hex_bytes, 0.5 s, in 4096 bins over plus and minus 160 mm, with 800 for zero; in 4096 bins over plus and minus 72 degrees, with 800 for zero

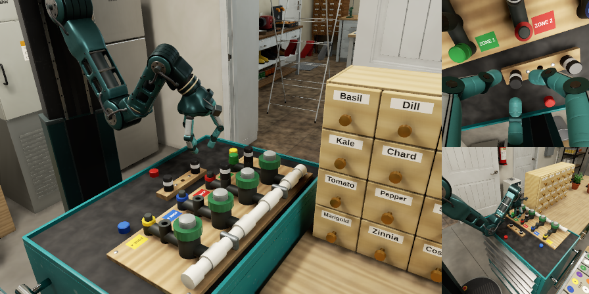R -73 403 879, 1 100 0, -99 1 -12, 41, tips 0 -29 152, 25 14 152, -25 14 152. Base. Camera 504, -2 42 91, 100 4 0

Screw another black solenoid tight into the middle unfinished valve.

6D68A69897FE7F96CAB94800800800800800800800800800800800800
